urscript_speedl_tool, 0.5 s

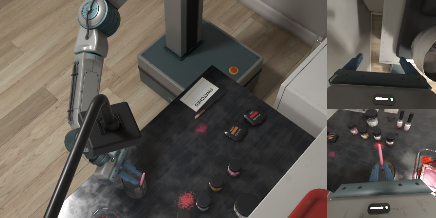R -129 1188 468, 67 71 -24, -33 0 -94, 15. L 936 1052 1228, 0 100 0, -69 0 -72, 110. Camera 1280, -3 86 51, 100 4 0

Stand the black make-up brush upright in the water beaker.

speedl(in_tool([0.052, -0.039, -0.069, 0.10, -0.32, -0.17]), a=5) # right
rq_move(214) # right
speedl(in_tool([0.000, 0.000, 0.000, 0.00, 0.00, 0.00]), a=5) # left
rq_move(0) # left
